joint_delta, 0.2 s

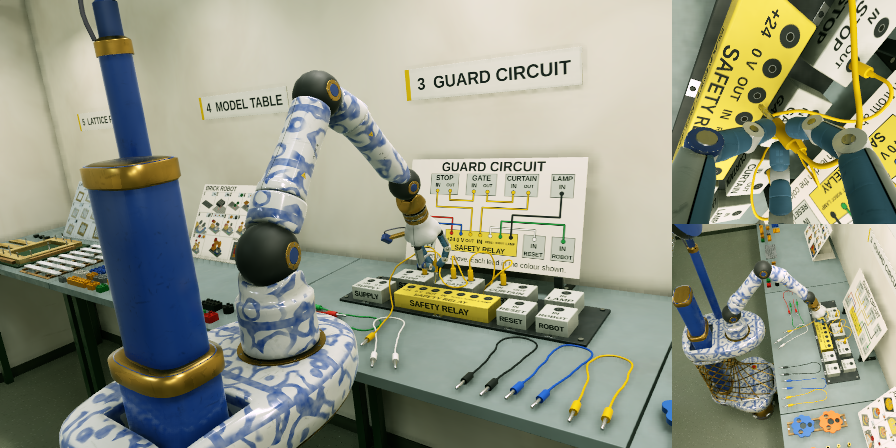R joints -12 36 -14 106 28 16 -24, 622 13 861, 42 1 -91, 91 3 42, 13, tips 0 -17 146, 13 3 146, -13 3 146. Torso joints 500. Base. Camera -553 -697 1322, 73 64 -24, 63 -77 -12

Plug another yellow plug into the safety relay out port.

R504504505499502496497487i494499498m506500498 B500500500
